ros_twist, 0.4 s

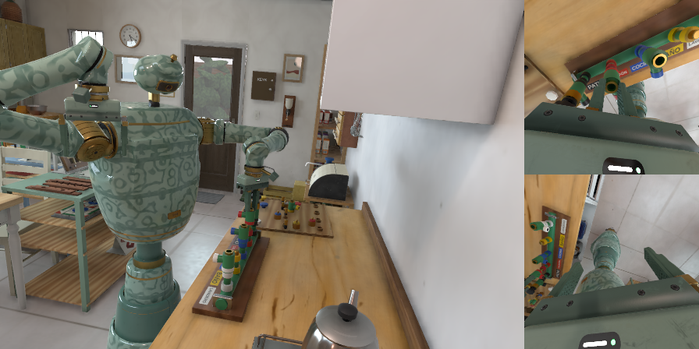R 252 -331 442, 0 0 -100, -50 -87 0, 110. L 372 154 204, 0 0 -100, -23 -97 0, 22. Base. Camera 999 -735 619, -53 80 -26, 82 57 8

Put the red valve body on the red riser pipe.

right_twist: {linear: {x: 0.000, y: 0.000, z: 0.000}, angular: {x: 0.00, y: 0.00, z: 0.00}}
right_gripper: {position: 0.110}
left_twist: {linear: {x: 0.000, y: 0.001, z: -0.035}, angular: {x: 0.00, y: 0.00, z: -0.02}}
left_gripper: {position: 0.000}
cmd_vel: {linear: {x: 0.000, y: 0.000}, angular: {z: 0.000}}
